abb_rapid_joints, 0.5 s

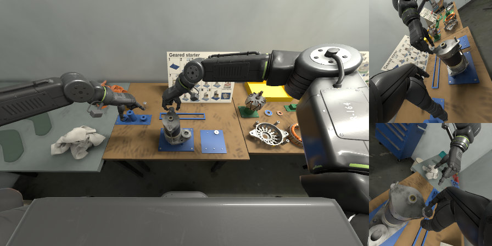R joints 98 21 -107 93 115 -42 -31, 480 56 209, 0 -1 -100, -1 100 -1, 19, tips 12 17 105, 13 61 105, 5 36 62, -8 34 56, -18 33 50. L joints 105 73 -113 121 95 -43 -11, 447 218 216, 0 0 -100, -57 82 1, 59, tips 13 9 104, 13 -87 104, 5 -37 62, -8 -34 55, -18 -33 50. Torso joints 748. Base. Head 0 56. Camera 125 1 626, 56 0 -83, 0 -100 0
T_ROB_R: MoveAbsJ [97.7,21.0,-107.3,92.7,114.8,-42.3,-30.9], vmax, fine, tool0;
T_ROB_R: g_MoveTo 19.1;
T_ROB_R: Set_thumb [12.4,17.0,104.7];
T_ROB_R: Set_index [12.9,61.3,105.2];
T_ROB_R: Set_middle [4.8,36.1,61.9];
T_ROB_R: Set_ring [-7.9,33.5,55.5];
T_ROB_R: Set_little [-17.8,32.6,49.8];
T_ROB_L: MoveAbsJ [104.6,72.9,-113.3,121.3,95.2,-43.5,-10.9], vmax, fine, tool0;
T_ROB_L: g_MoveTo 58.6;
T_ROB_L: Set_thumb [12.8,9.1,103.7];
T_ROB_L: Set_index [12.8,-87.3,104.4];
T_ROB_L: Set_middle [5.5,-36.9,62.0];
T_ROB_L: Set_ring [-8.5,-34.3,54.9];
T_ROB_L: Set_little [-18.0,-32.7,49.9];
Set_torso [747.9];
Set_base [0.0,0.0,0.0];
Set_head [0.0,56.1];

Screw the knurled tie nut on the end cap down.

T_ROB_R: MoveAbsJ [89.9,12.1,-97.1,72.0,128.4,-72.6,-77.9], vmax, fine, tool0;
T_ROB_R: g_MoveTo 18.9;
T_ROB_R: Set_thumb [12.5,16.5,104.0];
T_ROB_R: Set_index [12.8,61.1,105.9];
T_ROB_R: Set_middle [5.7,36.7,62.8];
T_ROB_R: Set_ring [-8.1,33.6,56.0];
T_ROB_R: Set_little [-17.4,32.4,49.8];
T_ROB_L: MoveAbsJ [105.0,72.9,-113.1,121.5,95.4,-43.9,-10.7], vmax, fine, tool0;
T_ROB_L: g_MoveTo 58.2;
T_ROB_L: Set_thumb [12.8,9.0,104.1];
T_ROB_L: Set_index [12.8,-87.6,104.4];
T_ROB_L: Set_middle [5.5,-36.1,61.4];
T_ROB_L: Set_ring [-8.5,-34.3,55.1];
T_ROB_L: Set_little [-17.9,-32.7,49.5];
Set_torso [745.1];
Set_base [0.1,0.1,0.0];
Set_head [0.1,55.9];
